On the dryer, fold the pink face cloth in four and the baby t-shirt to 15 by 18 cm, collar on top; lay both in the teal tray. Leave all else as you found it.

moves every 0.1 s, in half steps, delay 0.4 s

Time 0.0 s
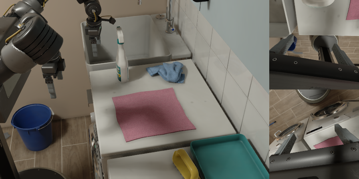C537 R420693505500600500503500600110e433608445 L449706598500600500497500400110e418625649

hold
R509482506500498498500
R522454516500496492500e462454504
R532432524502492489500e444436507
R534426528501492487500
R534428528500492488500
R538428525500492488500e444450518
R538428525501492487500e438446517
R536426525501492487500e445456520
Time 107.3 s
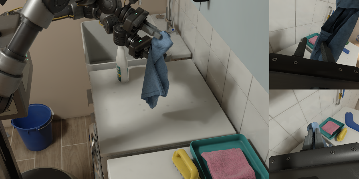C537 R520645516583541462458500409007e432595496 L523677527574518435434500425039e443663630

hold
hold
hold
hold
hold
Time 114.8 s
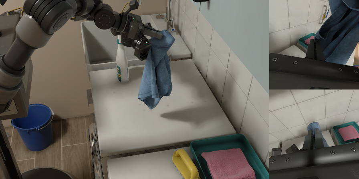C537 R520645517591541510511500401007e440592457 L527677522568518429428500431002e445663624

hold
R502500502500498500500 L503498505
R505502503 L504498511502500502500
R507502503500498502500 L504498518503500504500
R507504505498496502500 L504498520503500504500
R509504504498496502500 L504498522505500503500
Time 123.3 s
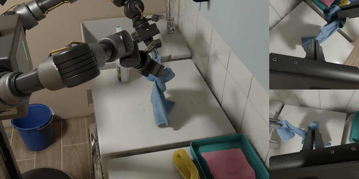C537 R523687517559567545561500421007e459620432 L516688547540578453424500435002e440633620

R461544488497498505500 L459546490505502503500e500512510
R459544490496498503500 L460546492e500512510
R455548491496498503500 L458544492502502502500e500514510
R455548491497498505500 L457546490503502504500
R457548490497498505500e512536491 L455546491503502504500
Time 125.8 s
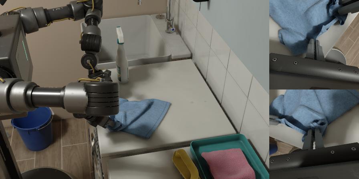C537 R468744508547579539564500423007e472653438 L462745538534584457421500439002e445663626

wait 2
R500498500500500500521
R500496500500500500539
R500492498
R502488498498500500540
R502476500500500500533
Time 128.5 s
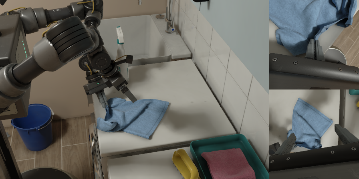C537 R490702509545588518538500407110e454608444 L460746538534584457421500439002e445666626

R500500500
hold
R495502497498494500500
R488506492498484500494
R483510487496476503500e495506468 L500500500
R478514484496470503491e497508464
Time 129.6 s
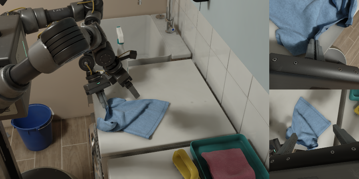C537 R490699507539589521551498414101e452607440 L460746538534584457421500439002e445666626

R480524490496468503497
R482524491496470503500
R480524494495468503496
R482526493495468503500
R482526493496468503496
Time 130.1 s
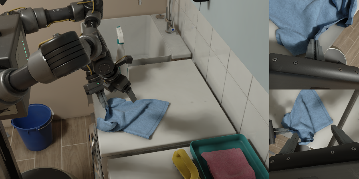C537 R484704504530591528573496432090e453611431 L460746538534584457421500439002e445666626

R482528493496468503500
R482530493496468503497
R485530495495470503500
R485530495495470503496e513530493
R485530497496468501500e513530495
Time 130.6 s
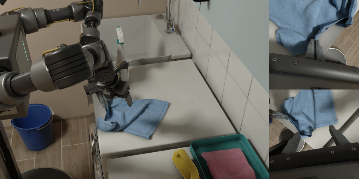C537 R480710502519593531590496456082e455617426 L460746538534584457421500439002e445666626

R487532495496468503496e514528499
R487532497496468503500
R487534497495468503497
R487534499494468501500e517526511
R489532498496470503500e517536505
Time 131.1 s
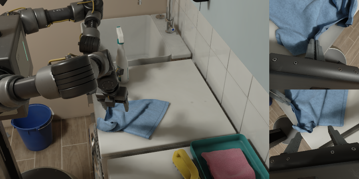C537 R476718501509595531599497483071e458624424 L460746538534584457421500439002e445666626

R489534498496476503500e517536505
R491536498498484500500
R493538504498492500500
R493540506500496500497
R493544507500498500497
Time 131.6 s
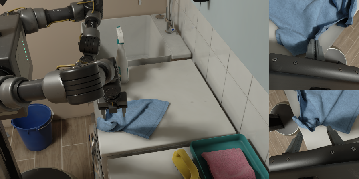C537 R473727500497596528599499511068e462631426 L460746538534584457421500439002e445666626

R495544505
R497538505
R499528504
R498514502
hold
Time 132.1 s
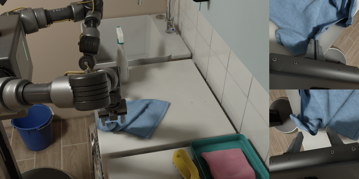C537 R471738501495596527598500518065e466639428 L460746538534584457421500439002e445666626

hold
hold
R500500500500502500474
hold
R500500502500500500500
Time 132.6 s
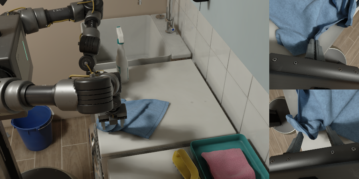C537 R470743501495596527598500517065e468643430 L460746538534584457421500439002e445666626

hold
hold
hold
hold
hold
R500500500500500500461
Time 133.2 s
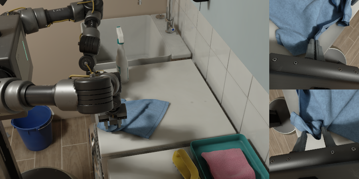C537 R470743502496596527599500517039e468643430 L460746538534584457421500439002e445666626

hold
hold
hold
hold
hold
hold
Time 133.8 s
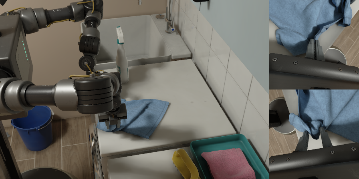C537 R471743502496596527599500517025e468643430 L460746538534584457421500439002e445666626

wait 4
R499498496
R500496492
R500494490
R500494490
R502494489
R502494489
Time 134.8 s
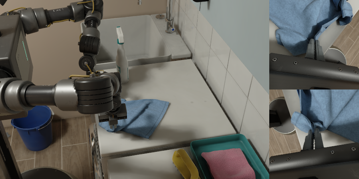C537 R471743501496596527599500517005e468643430 L460746538534584457421500439002e445666626

R502494489
R500494490
R502494489
R502494489
R502494489e495506485
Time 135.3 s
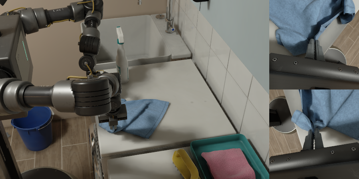C537 R471741499496596527599500517005e466642427 L460746538534584457421500439002e445666626

R500494490e496512480
R500494490
R501494487
R502494489
R502494489
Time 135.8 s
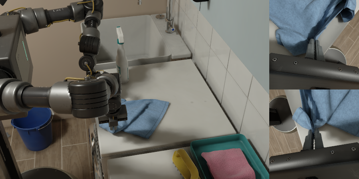C537 R471740496496596527599500517005e465642424 L460746538534584457421500439002e445666626

R502494489
R501494487
R501494487
R501494487
R502494489
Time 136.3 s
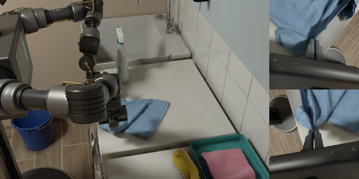C537 R471738493496596527599500517005e464643420 L460746538534584457421500439002e445666626

R502494489
R500500500 L500500500
hold
R498502502
hold
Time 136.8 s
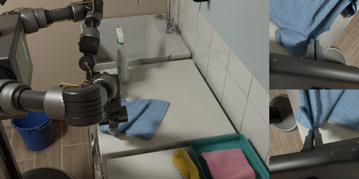C537 R472737491495596528599500517005e462642418 L460746537534584457421500439002e445666626

hold
hold
R500496498 L500488502
R498490500500502500500 L503476504
R496482501500504500500 L503462504502500502500
R496476501500504500500 L503454504503500504500
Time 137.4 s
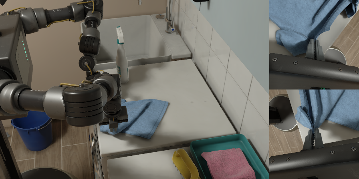C537 R472737491495596528599500517005e462642418 L460746537534584457421500439002e445666626

R496472501502504500500 L505448503505500503500
R496468503502504502500 L505448503
R496464503502504502500 L502446502502500502500
R496464503502504502500 L501446504503500504500e491440496
R496460503502504500500 L501444504
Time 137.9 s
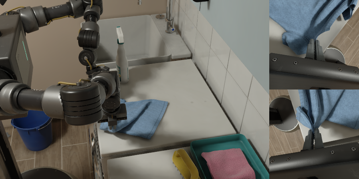C537 R471733491496596528599500515005e461640417 L461738538533585458421500439002e445659625

R494458501502506500500 L501442504502500502500
R496452503504506499500 L499440504
R496448503504506501500 L499438504502502500500
R497440505504506501500e477466486 L497436505
R497436505504506501500e475464487 L496434503500502500500
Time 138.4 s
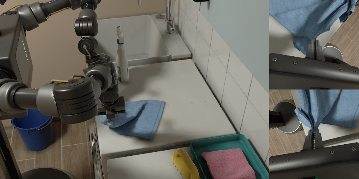C537 R470724492497595531599500511005e458636415 L462724538531586460421500439002e443645624

R497432505504506501500e474468485 L496434503
R496430503506506501500e472470485 L497432505500502500500
R496428503506506501500 L497432505
R497428505504504501500 L495432505500502500500
R497428505504504499500 L495432505
